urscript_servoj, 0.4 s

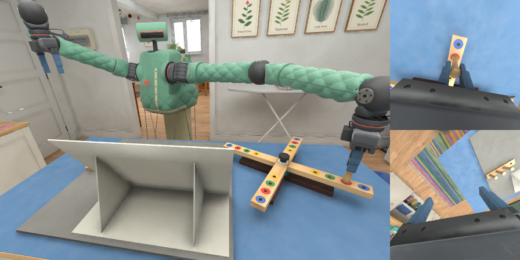R joints 117 25 -94 92 -66 97 -112, 738 3 396, 0 0 -100, 0 100 0, 110. L joints 110 81 -115 43 95 -89 -139, 546 1115 123, 0 1 -100, 99 -16 0, 20. Torso joints 594. Base. Camera 1135 937 449, -78 -46 -41, -49 87 -4
servoj([2.0365, 0.4377, -1.6322, 1.6134, -1.1434, 1.6895, -1.9534]) # right
rq_move(0) # right
servoj([1.9266, 1.4190, -1.9997, 0.7433, 1.6631, -1.5537, -2.4231]) # left
rq_move(207) # left
set_torso([0.594])
set_base([0.000, 0.000, 0.0000])

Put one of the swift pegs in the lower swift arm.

servoj([1.9181, 1.4175, -1.9992, 0.7384, 1.6689, -1.5472, -2.4264]) # left
rq_move(156) # left
set_base([0.000, 0.000, -0.0003])
